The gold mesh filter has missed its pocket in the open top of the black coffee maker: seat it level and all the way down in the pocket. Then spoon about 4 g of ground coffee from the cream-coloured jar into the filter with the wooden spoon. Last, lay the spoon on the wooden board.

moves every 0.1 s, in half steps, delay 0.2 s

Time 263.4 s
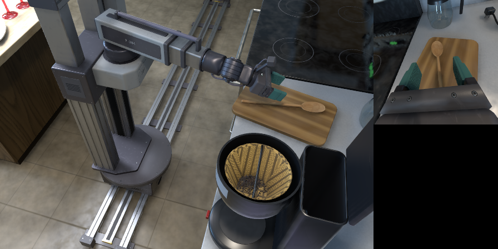C550 R581683452594531487487500401070e513668472

hold
hold
hold
hold
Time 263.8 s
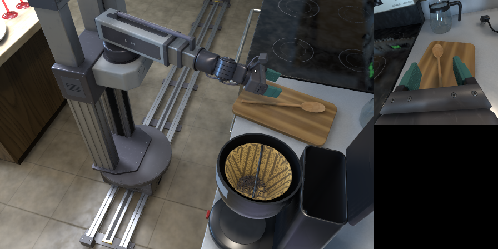C550 R579681453595528487487500401070e512668472

hold
hold
hold
hold
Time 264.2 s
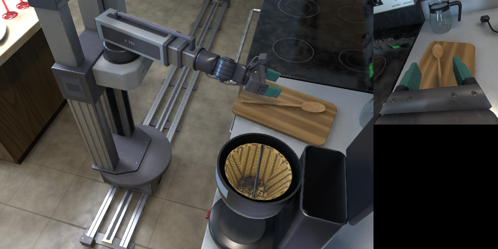C550 R579681453595528487487500401070e512668472

hold
hold
hold
hold
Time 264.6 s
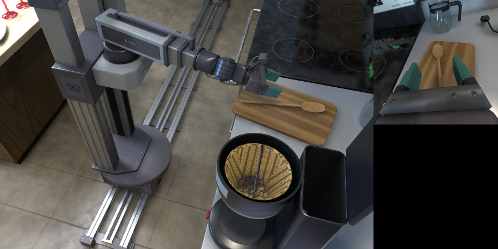C550 R579681453595528487487500401070e512668472

hold
hold
hold
hold
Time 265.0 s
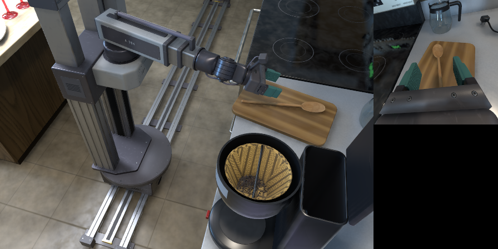C550 R579681453595528487487500401070e512668472

done
